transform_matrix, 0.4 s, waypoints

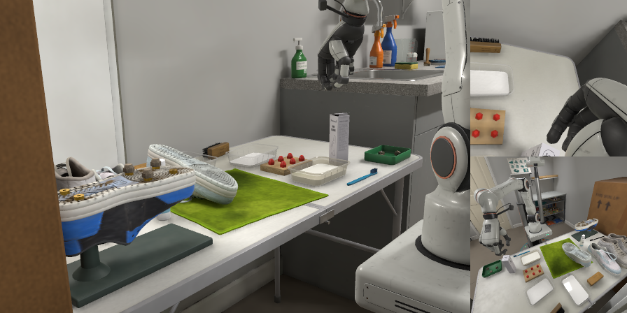R 531 -316 926, -15 17 -97, 84 -50 -22, 9, tips 24 45 155, 25 88 157, 9 61 105, -14 57 94, -30 56 85. Base. Camera -164 844 1072, 66 -71 -24, -73 -68 -3
matrix: 0.521 0.840 -0.152 0.531 0.851 -0.496 0.174 -0.316 0.071 -0.220 -0.973 0.926; gripper: 0.009; thumb: 0.024 0.045 0.155; index: 0.025 0.088 0.157; middle: 0.009 0.061 0.105; ring: -0.014 0.057 0.094; little: -0.030 0.056 0.085
base: 0.000 0.000 0.000

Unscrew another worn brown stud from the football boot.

matrix: 0.572 0.760 -0.309 0.573 0.819 -0.508 0.266 -0.177 0.045 -0.406 -0.913 0.923; thumb: 0.024 0.044 0.155; middle: 0.009 0.062 0.105; little: -0.029 0.056 0.085
